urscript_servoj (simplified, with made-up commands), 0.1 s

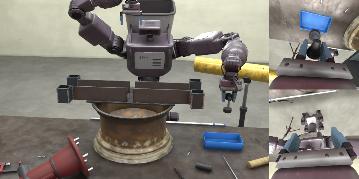R joints 157 69 -82 106 -39 105 -102, 446 -110 1372, 0 0 -100, 0 -100 0, 94. L joints 118 67 -101 64 -68 83 -166, 793 376 1059, 0 -1 -100, -7 -100 1, 37. Torso joints 160. Camera 2212 -42 1658, -93 -3 -36, -3 100 0
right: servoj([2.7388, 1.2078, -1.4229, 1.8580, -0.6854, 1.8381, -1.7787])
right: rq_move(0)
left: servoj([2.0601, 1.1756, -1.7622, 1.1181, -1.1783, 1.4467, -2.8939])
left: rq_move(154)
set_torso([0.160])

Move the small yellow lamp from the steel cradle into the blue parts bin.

right: servoj([2.7340, 1.2083, -1.4248, 1.8605, -0.6868, 1.8351, -1.7803])
left: servoj([1.9969, 1.1571, -1.8062, 1.1402, -1.1717, 1.3389, -2.8865])
left: rq_move(177)
set_torso([0.161])
